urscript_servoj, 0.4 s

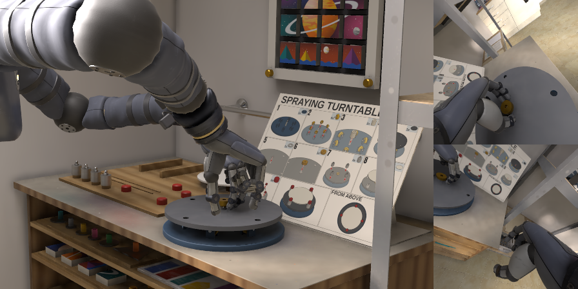R joints 98 70 -117 132 -138 56 -110, 452 -239 153, 0 0 -100, 99 17 0, 36, tips 15 12 124, 15 81 125, 6 44 74, -10 40 66, -21 39 59. L joints 43 31 -52 94 59 -64 -12, 548 77 70, -1 0 -100, -55 84 0, 34, tips 15 -22 125, 24 -71 126, 6 -71 125, -10 -40 64, -22 -39 56. Torso joints 709. Base. Camera 46 -1277 461, 33 93 -18, 94 -34 1
servoj([1.7102, 1.2146, -2.0461, 2.3067, -2.4019, 0.9702, -1.9178]) # right
rq_move(160) # right
set_thumb([0.015, 0.012, 0.124]) # right
set_index([0.015, 0.081, 0.125]) # right
set_middle([0.006, 0.044, 0.074]) # right
set_ring([-0.010, 0.040, 0.066]) # right
set_little([-0.021, 0.039, 0.059]) # right
servoj([0.7562, 0.5405, -0.9073, 1.6321, 1.0352, -1.1102, -0.2124]) # left
rq_move(165) # left
set_thumb([0.015, -0.022, 0.125]) # left
set_index([0.024, -0.071, 0.126]) # left
set_middle([0.006, -0.071, 0.125]) # left
set_ring([-0.010, -0.040, 0.064]) # left
set_little([-0.022, -0.039, 0.056]) # left
set_torso([0.709])
set_base([0.000, 0.000, 0.0000])

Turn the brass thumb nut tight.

servoj([1.7085, 1.2144, -2.0471, 2.3056, -2.4042, 0.9688, -1.9173]) # right
rq_move(159) # right
set_thumb([0.014, 0.012, 0.124]) # right
set_index([0.015, 0.082, 0.125]) # right
set_little([-0.021, 0.039, 0.060]) # right
servoj([0.6056, 0.3867, -0.8396, 1.7996, 0.2796, -1.4295, 0.7585]) # left
rq_move(166) # left
set_thumb([0.015, -0.022, 0.124]) # left
set_middle([0.006, -0.071, 0.126]) # left
set_ring([-0.010, -0.040, 0.065]) # left
set_little([-0.022, -0.039, 0.059]) # left
set_base([0.000, 0.000, -0.0001])
